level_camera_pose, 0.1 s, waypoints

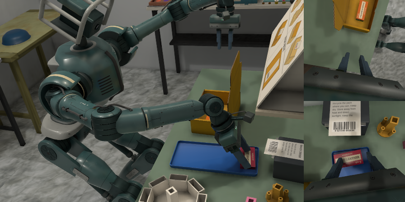R 189 756 811, 46 87 -16, -22 -6 -97, 72. L 208 591 1270, -7 98 -18, -93 0 36, 30. Base. Camera 1529, -7 53 84, 99 14 0
R547689453546587484478494403072 L552648567493598482407500536030 B500500500

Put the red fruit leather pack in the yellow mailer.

R547690453546587484479494403072 B501500500
